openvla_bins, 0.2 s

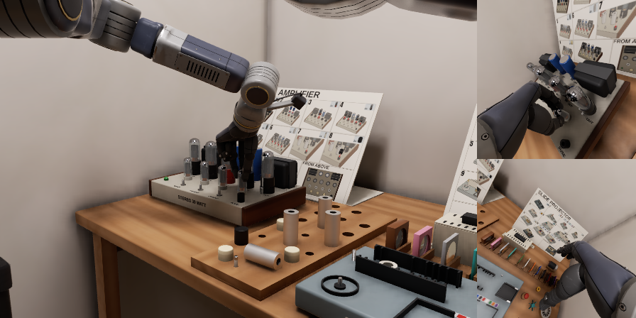R 402 -95 476, 0 98 22, 69 -15 71, 96, tips 15 -12 123, 21 106 124, 4 106 125, -13 107 122, -28 104 102. L 9 32 991, -1 97 26, 39 24 -89, 12, tips 14 -32 124, 24 -59 126, 7 -60 125, -10 -43 56, -22 -42 51. Base. Camera 342, 0 -98 -22

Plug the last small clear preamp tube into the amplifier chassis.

128 128 128 128 128 128 255 128 128 128 128 128 128 128 128 128 128 128 128 128 128 128 128 128 128 128 128 128 33 126 140 131 129 120 130 129 121 130 128 128 128 128 128 128 128 128 128
